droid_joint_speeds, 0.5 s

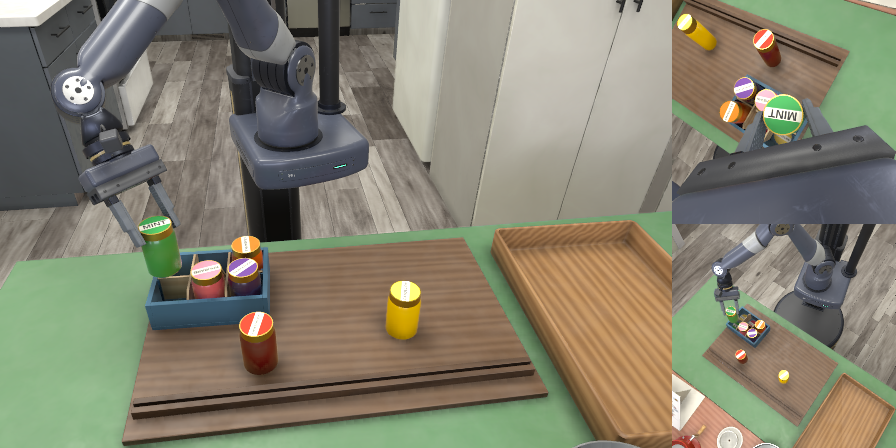R joints 56 41 83 41 60 73, 441 -334 193, 50 27 -82, 48 -88 0, 53. Torso joints 496. Base. Camera 1136 -314 662, -75 31 -58, 38 93 0

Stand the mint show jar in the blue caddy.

[-0.01, 0.23, 0.05, 0.14, -0.19, -0.25, 0.60, 0.000, 0.000, 0.000, 0.000]
